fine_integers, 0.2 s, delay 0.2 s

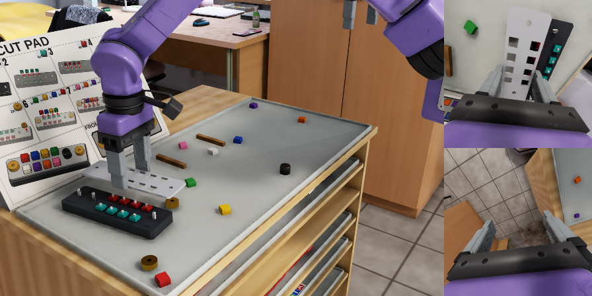R 500 -159 228, 0 0 -100, 0 100 0, 94. L 415 600 68, 0 0 -100, -39 92 0, 57. Base. Camera -256 939 469, 70 -57 -43, -63 -77 -1
50033,-15934,22775,-7,-31402,-4,9400,41542,60021,6826,6299,-30766,-69,5728,0,0,0

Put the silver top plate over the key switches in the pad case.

50017,-15960,22758,-9,-31403,-7,9400,39939,63784,6759,6163,-30791,-69,4729,-1,-3,-3
